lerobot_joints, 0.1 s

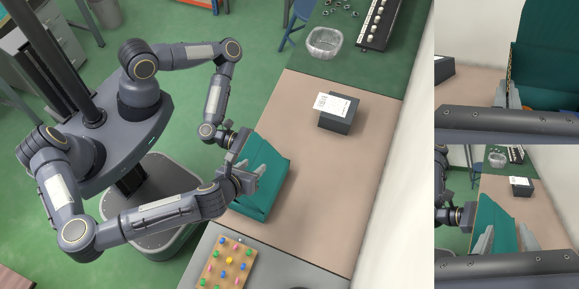R joints 14 77 68 71 -39 49 109, 564 132 225, -2 83 -56, 96 18 23, 46. L joints 66 96 48 117 -41 -81 108, 537 254 91, 97 24 1, 24 -97 5, 2. Torso joints 579. Base. Camera 851 -248 1179, -38 34 -86, 79 61 -10
{"right_j1.pos": 14.4, "right_j2.pos": 77.2, "right_j3.pos": 67.6, "right_j4.pos": 71.2, "right_j5.pos": -39.2, "right_j6.pos": 49.1, "right_j7.pos": 108.6, "right_grip.pos": 42, "left_j1.pos": 65.6, "left_j2.pos": 95.9, "left_j3.pos": 47.5, "left_j4.pos": 117.3, "left_j5.pos": -41.0, "left_j6.pos": -81.1, "left_j7.pos": 108.2, "left_grip.pos": 2, "t1.pos": 578.9, "forward.pos": 0.0, "left.pos": 0.0, "turn_left.pos": 0.0}

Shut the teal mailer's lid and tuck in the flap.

{"right_j1.pos": 16.4, "right_j2.pos": 75.5, "right_j3.pos": 66.5, "right_j4.pos": 77.4, "right_j5.pos": -40.6, "right_j6.pos": 44.1, "right_j7.pos": 109.5, "right_grip.pos": 42, "left_j1.pos": 65.5, "left_j2.pos": 95.7, "left_j3.pos": 47.7, "left_j4.pos": 117.5, "left_j5.pos": -40.2, "left_j6.pos": -80.7, "left_j7.pos": 108.0, "left_grip.pos": 0, "t1.pos": 578.7, "forward.pos": 0.1, "left.pos": 0.2, "turn_left.pos": 0.0}
